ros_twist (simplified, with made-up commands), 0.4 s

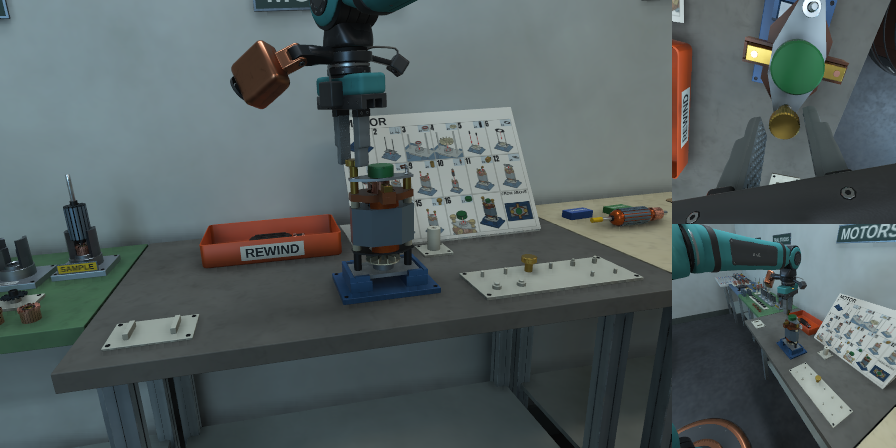R 705 42 221, 1 -1 -100, -99 -14 -1, 33. Base. Camera 110 379 313, 86 -43 -28, -47 -88 -6

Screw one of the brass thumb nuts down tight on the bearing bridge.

twist: {linear: {x: -0.001, y: -0.001, z: -0.001}, angular: {x: 0.01, y: 0.00, z: -0.97}}
gripper: {position: 0.012}
cmd_vel: {linear: {x: 0.000, y: 0.000}, angular: {z: 0.000}}
